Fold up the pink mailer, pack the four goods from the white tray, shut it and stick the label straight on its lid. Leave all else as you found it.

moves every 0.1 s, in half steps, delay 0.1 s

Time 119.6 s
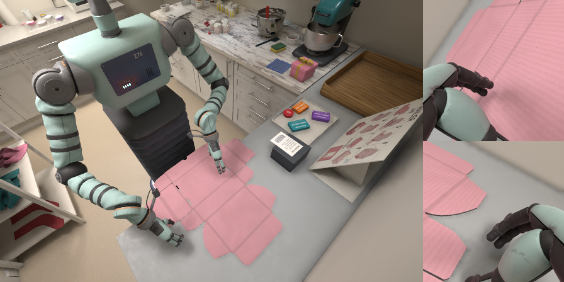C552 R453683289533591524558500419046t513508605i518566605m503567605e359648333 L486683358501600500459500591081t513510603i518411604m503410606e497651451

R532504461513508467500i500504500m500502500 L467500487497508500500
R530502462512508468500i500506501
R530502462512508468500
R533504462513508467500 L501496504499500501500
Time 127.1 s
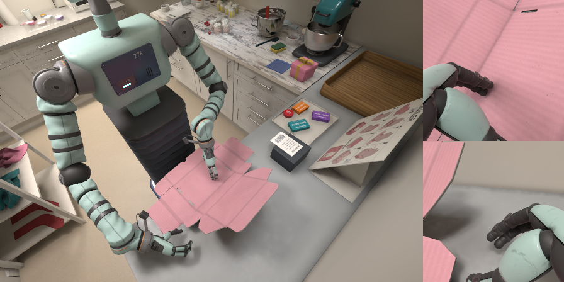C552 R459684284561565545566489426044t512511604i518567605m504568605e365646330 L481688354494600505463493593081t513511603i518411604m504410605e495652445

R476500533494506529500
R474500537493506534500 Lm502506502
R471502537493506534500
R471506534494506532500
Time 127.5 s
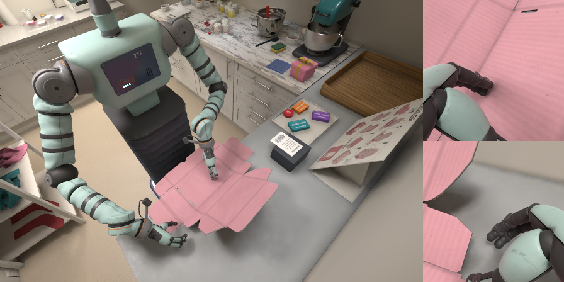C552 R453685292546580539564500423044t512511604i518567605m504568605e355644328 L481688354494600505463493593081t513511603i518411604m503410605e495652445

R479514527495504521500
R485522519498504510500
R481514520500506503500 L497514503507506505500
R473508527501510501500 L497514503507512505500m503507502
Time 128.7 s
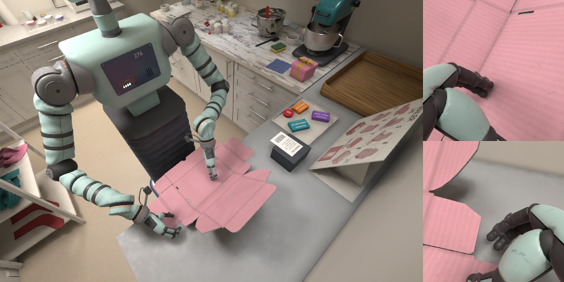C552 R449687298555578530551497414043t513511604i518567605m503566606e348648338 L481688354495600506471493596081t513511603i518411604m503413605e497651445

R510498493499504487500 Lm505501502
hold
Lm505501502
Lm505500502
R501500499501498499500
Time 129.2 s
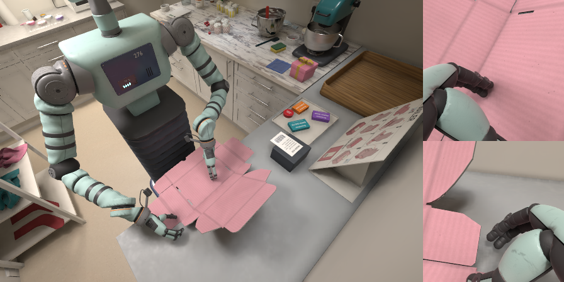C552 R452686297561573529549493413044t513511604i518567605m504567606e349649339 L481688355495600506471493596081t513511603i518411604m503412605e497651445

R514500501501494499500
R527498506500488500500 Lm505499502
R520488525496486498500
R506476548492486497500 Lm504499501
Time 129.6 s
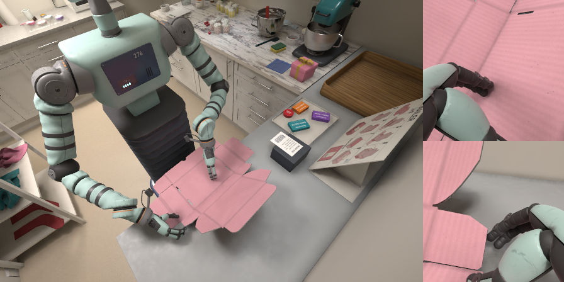C552 R454687298560573532553493416044t513511604i518567605m504567606e351648336 L481688355495600505471493596081t513511603i518411604m504412606e497651445

R494468565490488495500 L497516503
R491462573493490495500
R512468570 Lm503497500
R539482564
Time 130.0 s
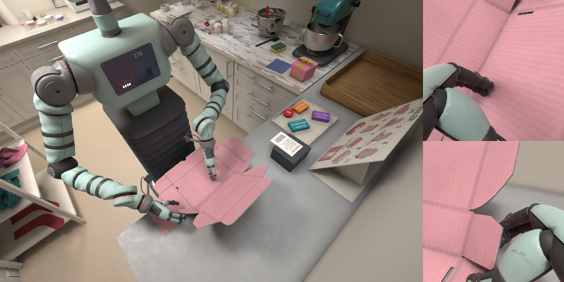C552 R454680311560573532560486421044t513511604i517569605m504567606e346650342 L481688355495600505472493596081t513511603i518411604m504412606e497651445

R561500553
R569518537i501498500
R561526520 Lm503498501
R543526509t500503500i500497500m500497500
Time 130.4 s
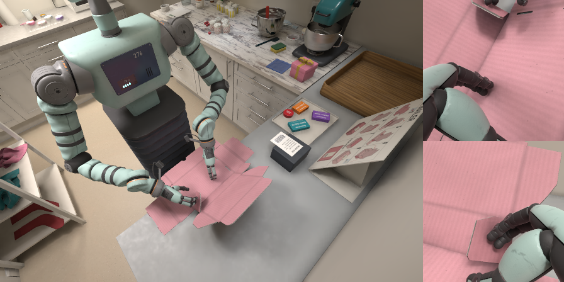C552 R465680323560573533561485422044t513511604i518568605m504567606e356656350 L481688355495600506472493596081t513511603i518411604m504411605e497651445

R519514512505498506500t500505500i500495500m500495500
R499498525511496512500i500495500m500495500
R488490538515496516500t500501500i500499500m500499500 Lm502498501
R485490546519496521500t501509499i500494499m500497499
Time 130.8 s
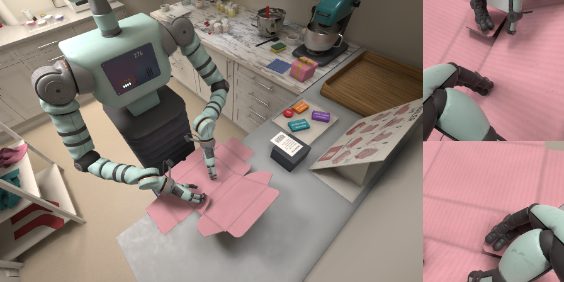C552 R471683327556574536562491422035t513515604i518563605m504563605e361657351 L481688355495600505472493596081t513511603i518411604m504411605e497651445

R489498550522494521500t501519495i499488497m500494498
R495508548520494519500t502525493i499483496m500491498 Lm502497501
R497520538516494518500t499495501i500504501m500501501
R499530525512496513500
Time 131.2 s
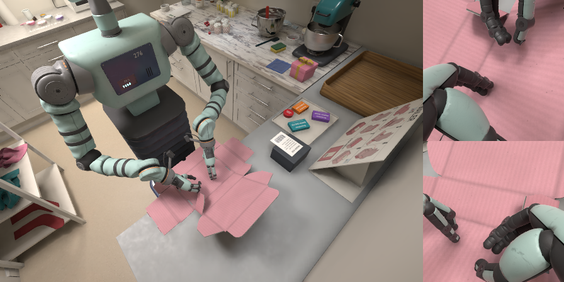C552 R468683339543576549565512425010t514531601i517551603m504557604e363658353 L481688355495600506472493596081t513511603i518411604m504410605e497651445

R499528511507498507500
R500522503 Lm501497502
Rm499503501
R497516500m499504503
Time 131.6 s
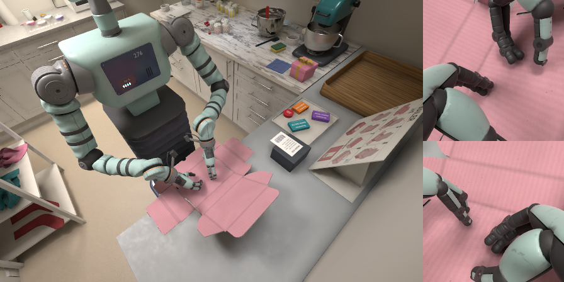C552 R467687342538575554565519427028t512519604i518561605m505558603e364658353 L481688355495600505472493596081t513511603i518411604m504410605e497651445

Rm498505503
Rm498505504
Rm497506504 L500512500t500492502i500503501m501502500
Rm497506505 L497490506507502505500t500487501i500508501m500509499
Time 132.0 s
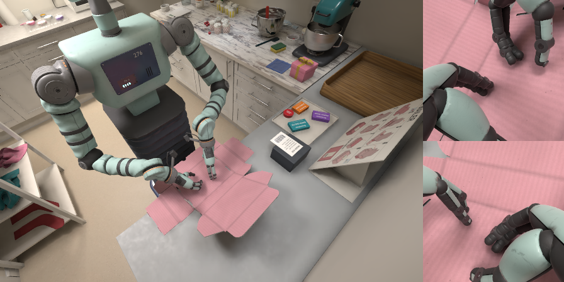C552 R467687342538575553565519427029t512518604i518561605m505558603e364658353 L481688355495600505472493596081t513511603i518411604m503410606e497651445

Rm497507505 L491468517503502503500t500484501i500511501m500513500
Rm497509506 L481466536487504498500t500488500i500512500
Rm496511506 L470480554474504492500t500496500i500511500m500511500
Rm496513506 L463490560467504490500t500496500i500504500m500504500e485504597
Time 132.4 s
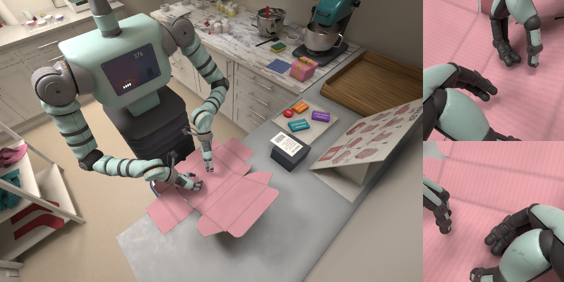C552 R468687342538575554566519427027t512518604i518561605m505555603e364658353 L478683360496600499474500597059t513494605i518424605m503422606e497651450

Rm495514505 L462496559464504490500i500504500m500505500
Rm495514505 L463500558464506490500t500497500i500502500m500501500
Rm494515505 L463500558465506488500t500487499i500508499m500504499
L465500556465504488500t500499500i500501500m500501500
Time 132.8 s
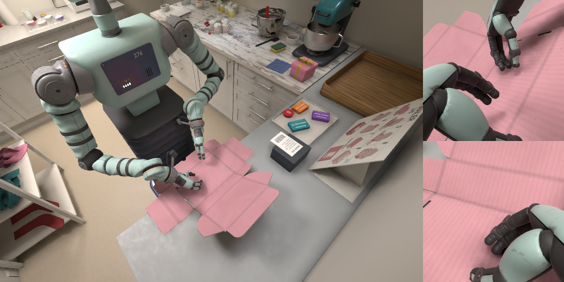C552 R468687342539575554566518427028t512518604i518561605m504557604e364658353 L470682373504596472478528594051t513491605i518430605m503427606e492652473

Rm495516505 L466502555464504490500t500502500m500502500
R496520501m495517505 L472512544462506491500t500506500e439480585
Rm495518505 L481520530464506493500e419486568
L489526515471506494500i500499500e396498546
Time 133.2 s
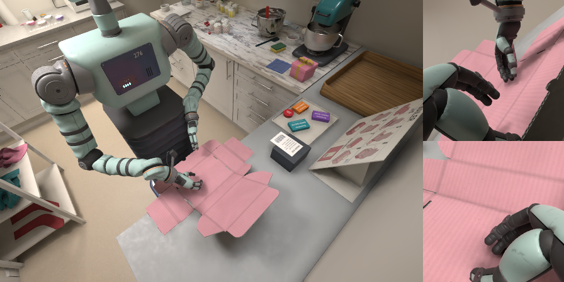C552 R468687342539575553566518427029t512518604i518561605m503558604e364658353 L464683383509584446484554582048t513491604i518430605m503429605e480648493

Rm495518504 L495520494475508496500e329512517
Rm495519504 L500530497485506495500e270508481
L504540507490504495500e308498455
Rm495520505 L519532488490502498500e422510447
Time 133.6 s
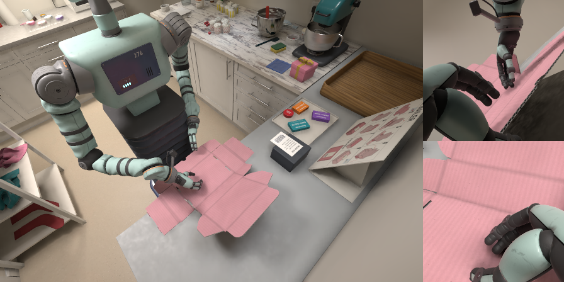C552 R467687343539575553566518427029t512518604i518561605m503559604e364658353 L463690385509574434490567574050t513492604i518430605m503429605e444649497

L539524459489502499500e507528451
L540518455e530530459
L533508465499500501500e530520476
Rm495520504 L517484480e534508502
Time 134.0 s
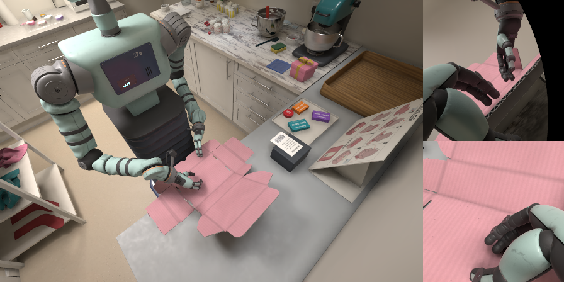C552 R467687342539575553566518427029t512518604i518561605m504559605e364658353 L469695378509569429491572569050t513492604i518430605m503429605e437653486

Rm494522504 L505460490e545498526
L500446492503500500500e577494538
Rm494522504 L502436482504498502500t500502500i500498500m500498500e634492532
L506440471510494508500t499501500i500497500e704482502
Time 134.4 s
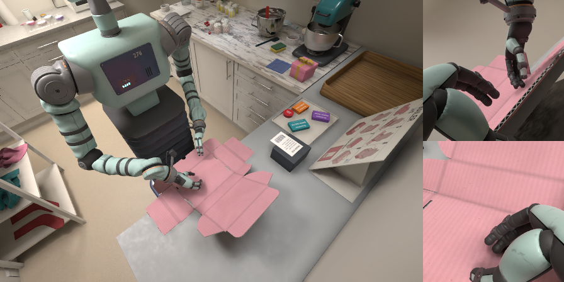C552 R467687343539575553566518427030t512518604i518561605m503560605e364658354 L470686376509570429491571570052t513494604i518430605m503429605e449653490

Rm494521504 L512460468522488512500t499500501m500498500
L514476468531488513500t499500501i500497500m500497500
L509484468533490513500i500497500m500497500
Rm495523504 L507486469533490513500t500499501i500496500m500495500
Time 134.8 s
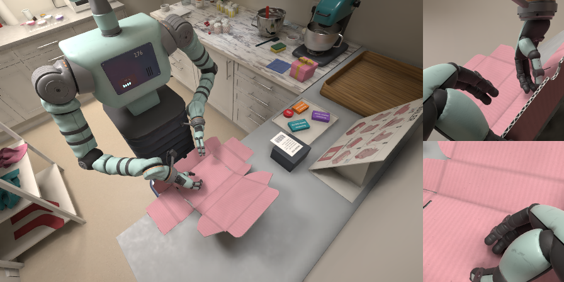C552 R467687342539575553565518427029t512518604i518561605m503559605e364658353 L472678370508581443479558579062t512501604i518426605m503426605e484651485

L510486467532488514500i500496500m500496500
Rm495523504 L512490465531488513500t501499501i500496500m500495500
Rm495523504 L514494465531488513500t501498501i500496500m500496500
L516498467532488514500t501498501i500496500m500496500e501514432
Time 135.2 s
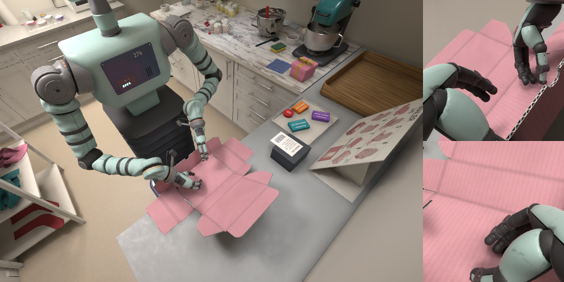C552 R467687343539575553566518427030t512518604i518561605m503560605e364658354 L474677366504593463467536587072t512505604i518421606m503421606e490653473

L514502468532488514500t501498501i500496500m500496500e496514430
L511504471532488514500t501499501i500496500m500496500e485514433
Rm495524504 L510508475532486514500m500497500e476514438
L508510479530486516500t501498501i500497500m500496500
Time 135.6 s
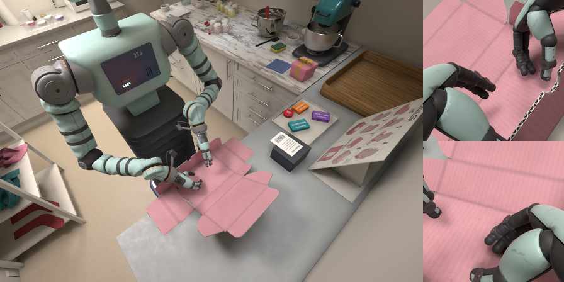C552 R467687343539575553566518427030t512518604i518561605m503560605e364658354 L476678362496599486456511589081t512510604i518415605m503416606e489656459

L506512483530486516500
L505514488532486514500t501498501i500497499m500496500
L500518492532488514500e481502450
Rm495524503 L494520497532488514500e501496456
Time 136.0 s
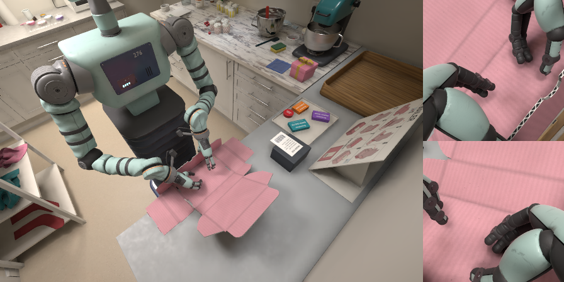C552 R467687343539575553566518427030t512518604i518561605m504560605e364658354 L476680361486599508448485584081t512512603i518413605m503412606e482658447

L491520502532486514500t502496501e509492462
Rm495524503 L494522503526492514500t502495502e507492472
L499524499521498514500e511492479
L500518494512498511500t502493503e511494488
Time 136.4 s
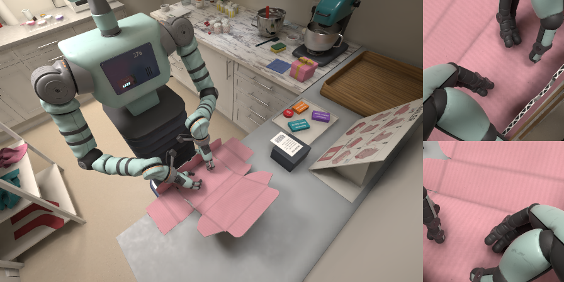C552 R467687343539575553566518427030t512518604i518561605m504561605e364658354 L474684363475593527445464575081t513514602i518412605m503411606e484656439

L502516496t501493502m500499500
Lt501493502
hold
Rm494523504
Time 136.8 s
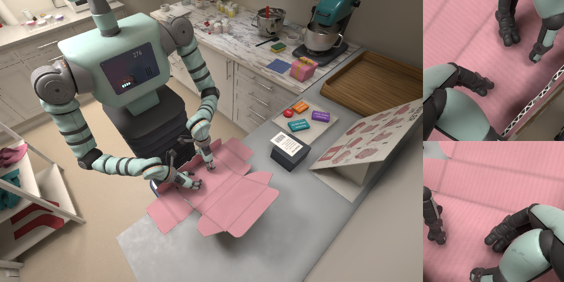C552 R467687343539575553566518427030t512518604i518561605m504561604e364658354 L474684363474592528445462574081t513510603i518412605m503412604e485655437

Lm500498502
Lt500496501m500497502
hold
Rm494522504 Lt500497501
Lm500496501
hold
Lt500497501m500495501
hold
Lt500497500
Rm493522504 Lm500494500
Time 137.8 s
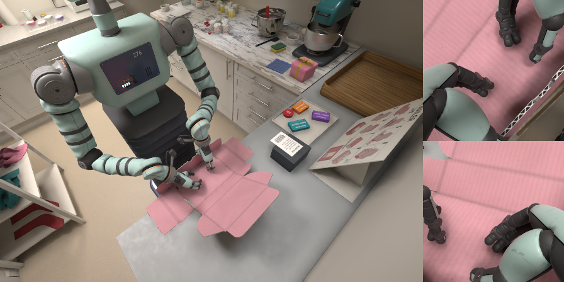C552 R467687343539575553566518427030t512518604i518561605m504561605e364658354 L474684363475593528445462574081t513510603i518412605m503412606e485655437

R496508493
R485484489 Lt500497501
R467474473503498503500m494519502 Lm500493500
R447472453503496497500m496510500e449486476 Lt500496501
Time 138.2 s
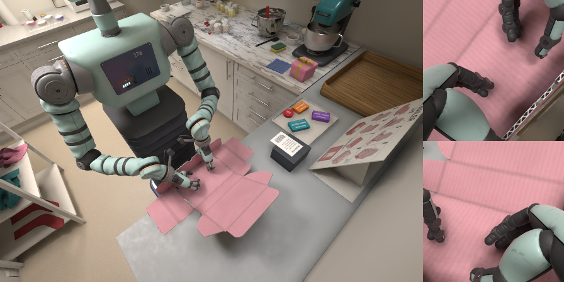C552 R464684342538575554566519427038t512518604i518561605m499577609e362658353 L475684362475593528444463574081t513509603i518412605m504413606e485655437

R431480441502496493500m503490499 Lm500491499
R425492435502496493500m506482497 Lm500490499
R425498433503494492500m505483497 Lt500498500m500489499
R425502433502494490500 Lm500489499
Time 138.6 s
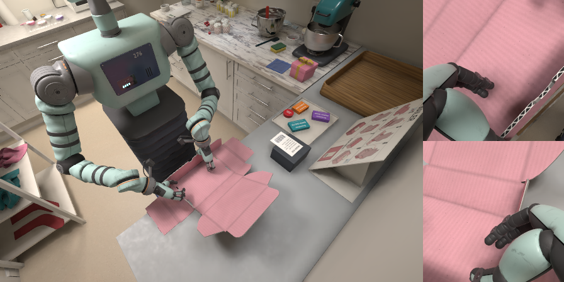C552 R449681329539573556569517430034t512518604i518561605m502568607e349654347 L475684362475593528444462574081t513507604i518412605m503413606e485655437

R425504444500496492500m501496499e438472491 Lm500489498
R421506461500496494500e440476505 Lm501488498
R431510498502496496500 Lm501487498
R448514541
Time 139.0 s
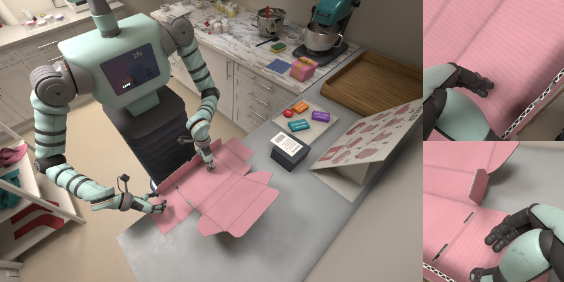C552 R431682319542570558572513432031t512518604i518561605m503562605e334647345 L475684362475592528444462574081t513507603i518412605m503413605e485655437

R493514549 Lt501499500m501486498
R545510526 Lm501486498
R577506495 Lm501486498
R586502470e575522470
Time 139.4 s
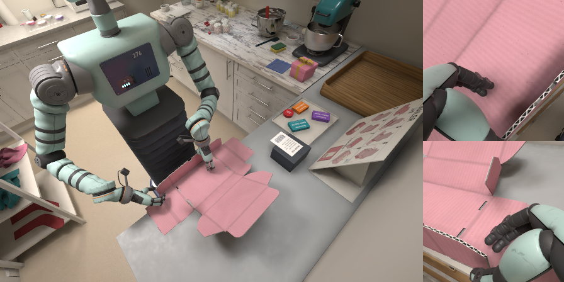C552 R433684327542570558573513433031t512518604i518561605m503562605e331648350 L474684363475593528444462574081t513506603i518412605m503411605e485655437

R586500479e578520476
R586498506t501501500e571520489
R575498535e556522511
R554500562 Lm501484497
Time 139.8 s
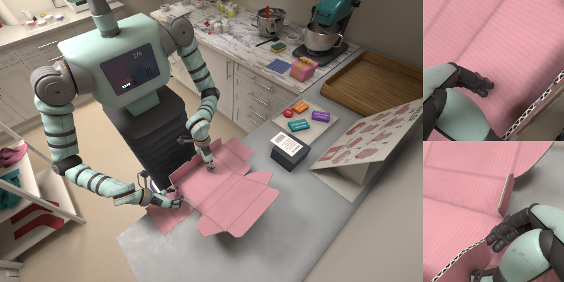C552 R451684325541569559573513433032t512517604i518561605m504562605e347653345 L475684362475593528444462574081t514507603i518412605m503413605e485655437

R532500565
R513500553t502501500 Lm502483497
R500490524
R493474493t501499500i500501500 Lm501483497
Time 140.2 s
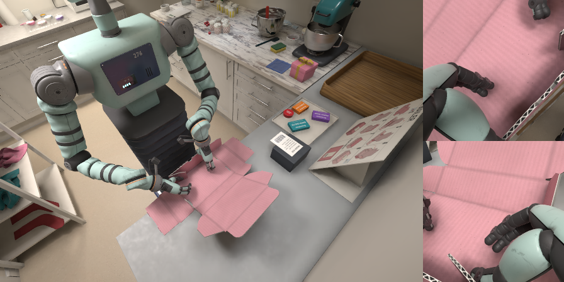C552 R456684338542570558573513433030t513519604i518561605m504562605e352657352 L475684362475593528444462574081t514507603i518412605m504412605e485655437

R483458464499498499500t501492500i500506500m500506500 Lt499499500m501483496
R472444445494496497500t501484500i500512500m500511500 Lm501483496
R460456444489490491500t501482500i500512500m500512500
R454486458481484485500t499490500e449480492 Lm501482496
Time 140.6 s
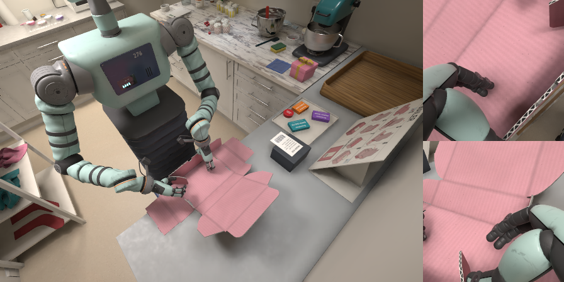C552 R450674330542571557575509434047t514509605i518569605m503569605e348653346 L474684362475593528444462574081t514506603i518412605m504412605e485655437

R448506469475482482500t499498500i500503500m500503500e447486510
R448514472477480480500e448484512
R449514473477480480500e457484512 Lm501481496
R449516473475480482500e462488515
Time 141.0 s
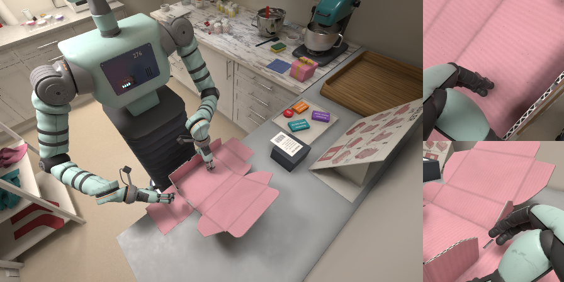C552 R438676323545574550583487446058t513504605i518574605m503574605e336649346 L474684363475593528444462574081t513506603i518412605m503411605e485656437

R449516473475480482500e471494518 Lm501481495
R450516472475480482500e481498520
R450516472475480482500e488502519
R450514472475480482500e492504518 Lm502481495
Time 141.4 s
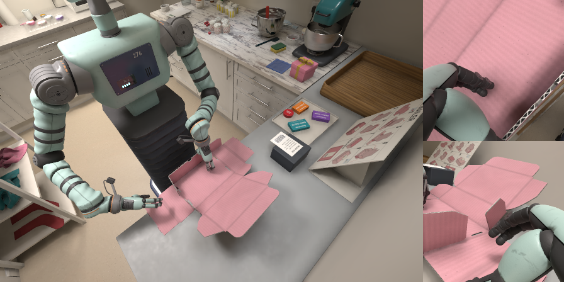C552 R426679318549576543586466463058t513504605i518574605m503574605e330647350 L474684363475593528444462574081t513506603i518412605m503411605e485655438

R449516473475480482500
R449516473477480483500 Lm502480495
R452516474477480483500
R453518472475480482500
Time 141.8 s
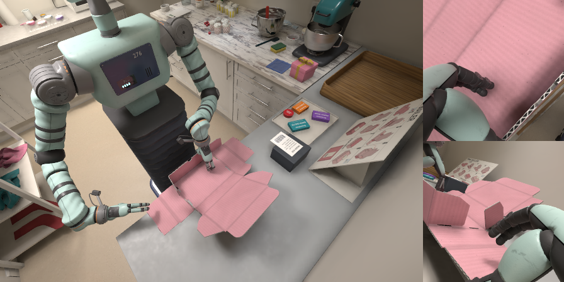C552 R414682312554576536584448484058t513504605i518574605m503574605e328648353 L474684363475593528444462574081t513506603i518412605m503411605e485656437

R460526477475480482500
R468536483477480483500 Lm502480494
R479550489477480483500
R492566494477482483500
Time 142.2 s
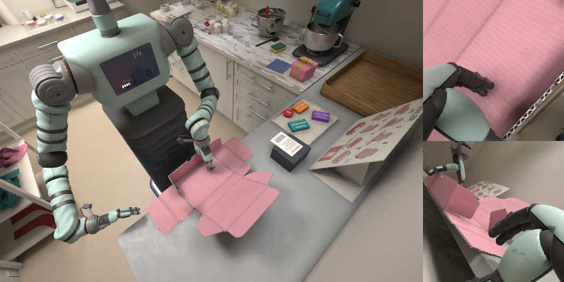C552 R405689308560574531576435507058t513504605i518574605m503574605e332649351 L474684363475593528444462574081t513506603i518412605m503411605e485656437

R512568505478484485500
R532558517482486489500
R540528520489490494500 Lm502479494
R543490521i500501500m500501500
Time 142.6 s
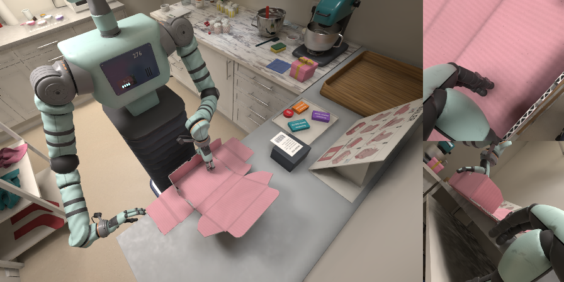C552 R408702310566570527565429526058t513504605i518574605m503574605e343652347 L474684363475593528444462574081t513506603i518412605m503411605e485656438

R533458516500500506500t500494500i500506500m500507500
R518436508499504511500i500506500m500508500
R513434505499508520500m500508500
R513440502500512527500t500499500m500505499
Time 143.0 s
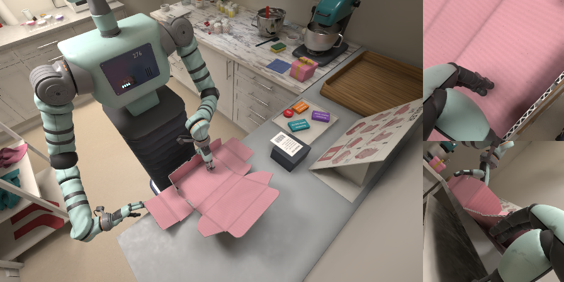C552 R413693313562574525570433526068t513499605i518580606m503580606e340653352 L474684363475593528444462574081t513506603i518412605m503410605e485656437

R514448501501514531500t500495500i500506500m500509499
R518454500504516531500t500491499i500508499m500513498
R524460497508518530500i500507498m500513498
R529466496514518528500i500503499 Lm502483496
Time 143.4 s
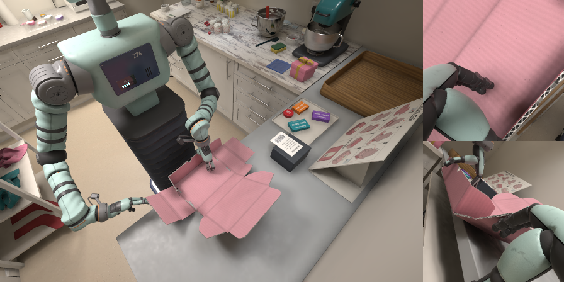C552 R415682314545587521586452516081t513492604i518587605m503590605e330649352 L474684362475593528444463574081t513506603i518412605m503407604e485655437

R530470494517518525500
R531472493517518525500t500502501i500501500m501499501 Lm502485497
R531474493517520525500t499500500i500501500m501499501 Lm502486497
R531474493519520524500m500498501
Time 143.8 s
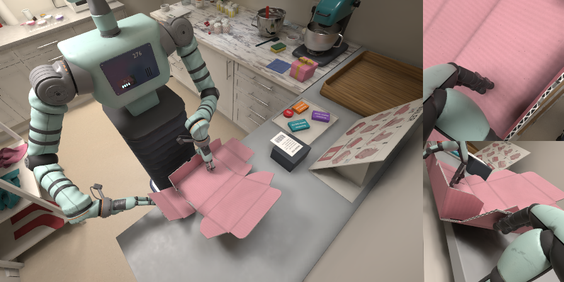C552 R420676313530592526595469498081t513490604i518588605m504594604e328644345 L474684362475593528444463574081t513507603i518412605m503407605e485656437

R533480492522522518500t500499500m500498500 Lm502487497
R534486490525524513500m500497500 Lm502488497
R533490492525526507500m500497500e519504491 Lm502488498
R530494492524528503500i500503499m500497500 Lm502489498
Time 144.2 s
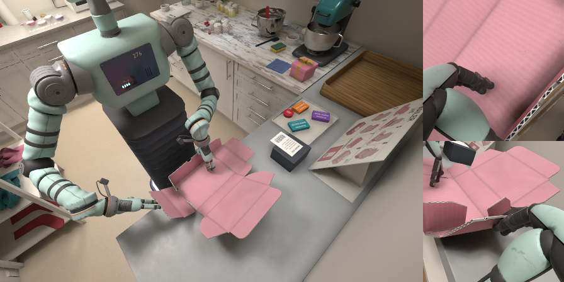C552 R426672312524590537596483477081t513490603i517586605m504591605e331640337 L474684362475593528444463574081t513507603i518412605m503407605e485656438

R530496492523528501500
R530498492523528498500i501504499 Lt500496502i500501500m502493499
R530498492523528498500 L503518497t499496501i500502500m502494499
R530498492524528500500i501503499 L504520496m502496500
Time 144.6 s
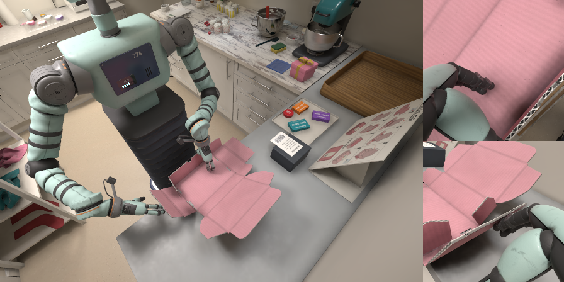C552 R432671311534582546589489455081t513490603i517588605m504589605e334642337 L474684362475593528444463574081t513507603i518414605m503408605e485655438

R530498492524528500500i501503499 L504520496m502496500
R531498493521528500500 Lm502496500
R529498493521526500500 Li500497499
R524498494521524500500 Lm502495500
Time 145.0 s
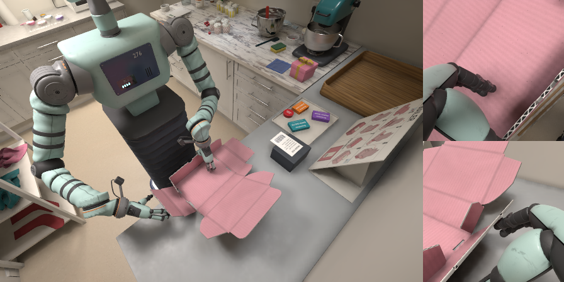C552 R438671310544573552577499436081t513490603i517590604m504589605e337644338 L475684361475593528444462574080t513506603i518417606m503411605e486655437

R519498497513516499500
Ri502500500 Lm502496501
R504500499500502500500
R504500499
